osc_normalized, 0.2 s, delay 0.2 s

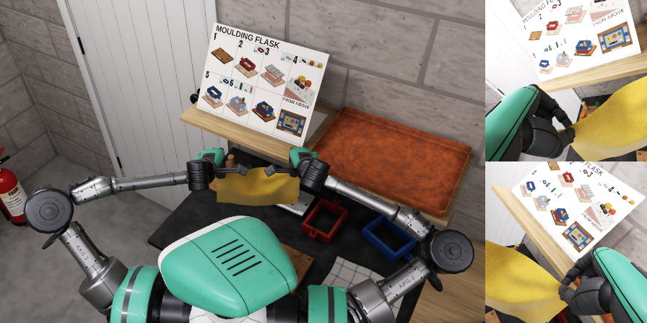R 458 -118 1247, 26 16 -95, 96 9 27, 0, tips 16 50 121, 15 64 125, 6 45 63, -10 43 56, -22 42 51. L 442 75 1250, 28 -11 -95, -96 -9 -28, 0, tips 16 -44 122, 16 -58 124, 7 -45 62, -10 -43 56, -22 -42 51. Base. Camera -443 -118 2186, 70 11 -70, 11 -99 -4

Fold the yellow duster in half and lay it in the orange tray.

[0.000, 0.000, 0.000, 0.000, 0.000, 0.000, 1.00, 0.000, 0.000, 0.000, 0.000, 0.000, 0.000, 0.000, 0.000, 0.000, 0.000, 0.000, 0.000, 0.000, 0.000, 0.000, 0.000, 0.000, 0.000, 0.000, 0.000, 0.000, 1.00, 0.000, 0.000, 0.000, 0.000, 0.000, 0.000, 0.000, 0.000, 0.000, 0.000, 0.000, 0.000, 0.000, 0.000, 0.000, 0.096, 0.027, -0.180]
